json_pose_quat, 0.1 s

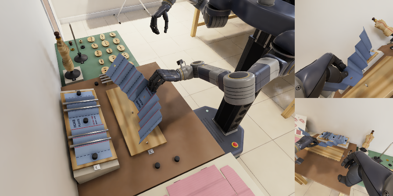R 361 -304 268, 5 47 -88, 100 0 5, 30, tips 15 24 125, 21 69 126, 4 70 125, -13 70 122, -27 72 110. L 551 -16 166, 74 1 -67, -66 18 -73, 0, tips 17 -42 124, 21 -54 126, 6 -50 125, -12 -47 121, -27 -49 110. Base. Camera 812 565 790, -26 -62 -74, -92 39 -1
{"right": {"position": [0.361, -0.304, 0.268], "rotation": [0.154, -0.682, -0.689, -0.192], "gripper": 0.030, "thumb": [0.015, 0.024, 0.125], "index": [0.021, 0.069, 0.126], "middle": [0.004, 0.070, 0.125], "ring": [-0.013, 0.070, 0.122], "little": [-0.027, 0.072, 0.110]}, "left": {"position": [0.551, -0.016, 0.166], "rotation": [0.313, -0.586, 0.702, -0.257], "gripper": 0.000, "thumb": [0.017, -0.042, 0.124], "index": [0.021, -0.054, 0.126], "middle": [0.006, -0.050, 0.125], "ring": [-0.012, -0.047, 0.121], "little": [-0.027, -0.049, 0.110]}, "base": [0.000, 0.000, 0.000]}

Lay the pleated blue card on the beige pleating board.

{"right": {"thumb": [0.015, 0.025, 0.124], "middle": [0.004, 0.069, 0.125]}, "left": {"position": [0.589, -0.023, 0.142], "rotation": [0.347, -0.557, 0.700, -0.282], "thumb": [0.018, -0.076, 0.106], "index": [0.019, -0.032, 0.115], "middle": [0.005, -0.041, 0.120], "ring": [-0.012, -0.044, 0.120], "little": [-0.027, -0.050, 0.110]}}
